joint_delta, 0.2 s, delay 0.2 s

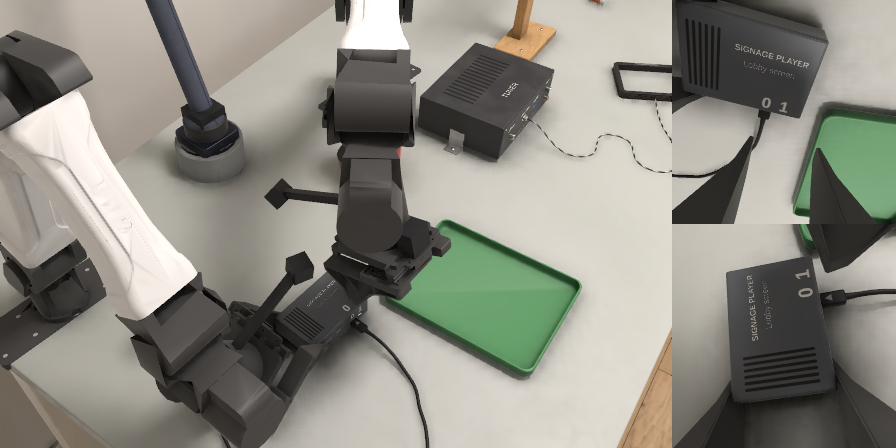R joints 3 14 131 34 50 91, 327 -143 19, -3 65 -76, 100 4 0, 65. L joints 50 47 49 75 101 52, 362 -67 71, 25 0 -97, -5 100 -1, 45. Camera 673 -446 695, -47 50 -73, 74 67 -1

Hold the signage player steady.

R499504499500496500490 L514511505488505516500
